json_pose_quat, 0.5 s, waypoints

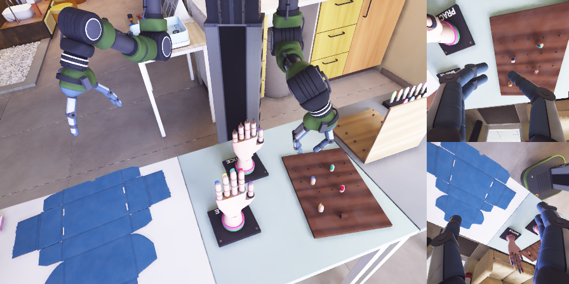R 564 -269 353, 0 0 -100, -94 35 0, 126, tips 0 -75 146, 12 74 147, -12 74 147. L 430 332 176, 2 -13 -99, -14 98 -13, 34, tips 0 26 146, 12 -25 147, -12 -25 146. Base. Camera 1031 237 792, -67 -24 -71, -24 97 -10
{"right": {"position": [0.564, -0.269, 0.353], "rotation": [0.003, 0.571, -0.821, 0.000], "gripper": 0.126, "thumb": [0.000, -0.075, 0.146], "index": [0.012, 0.074, 0.147], "middle": [-0.012, 0.074, 0.147]}, "left": {"position": [0.430, 0.332, 0.176], "rotation": [0.003, -0.069, 0.996, -0.064], "gripper": 0.034, "thumb": [0.000, 0.026, 0.146], "index": [0.012, -0.025, 0.147], "middle": [-0.012, -0.025, 0.146]}, "base": [0.000, 0.000, 0.000]}

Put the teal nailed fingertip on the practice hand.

{"right": {"position": [0.565, -0.269, 0.353]}, "left": {"position": [0.369, 0.438, 0.066], "rotation": [0.016, -0.290, 0.955, -0.056]}}
